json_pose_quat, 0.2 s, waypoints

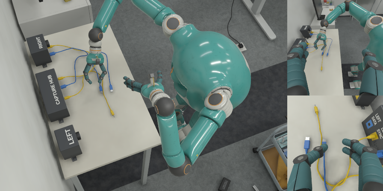R 525 -202 72, 30 61 -73, 95 -17 25, 34, tips 0 -26 146, 12 25 146, -12 25 147. L 367 45 384, -2 -88 -47, -100 6 -8, 126, tips 0 75 145, 12 -74 147, -12 -74 147. Base. Camera 696 732 1621, -21 -43 -88, -92 39 3
{"right": {"position": [0.525, -0.202, 0.072], "rotation": [0.132, -0.683, -0.632, -0.342], "gripper": 0.034, "thumb": [0.000, -0.026, 0.146], "index": [0.012, 0.025, 0.146], "middle": [-0.012, 0.025, 0.147]}, "left": {"position": [0.367, 0.045, 0.384], "rotation": [0.352, 0.573, -0.636, 0.377], "gripper": 0.126, "thumb": [0.000, 0.075, 0.145], "index": [0.012, -0.074, 0.147], "middle": [-0.012, -0.074, 0.147]}, "base": [0.000, 0.000, 0.000]}

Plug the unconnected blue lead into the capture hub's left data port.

{"right": {"position": [0.501, -0.205, 0.061], "rotation": [0.189, -0.601, -0.709, -0.317], "thumb": [0.000, -0.025, 0.145]}, "left": {"position": [0.368, 0.045, 0.383], "rotation": [0.353, 0.574, -0.636, 0.376]}, "base": [-0.001, 0.000, 0.000]}
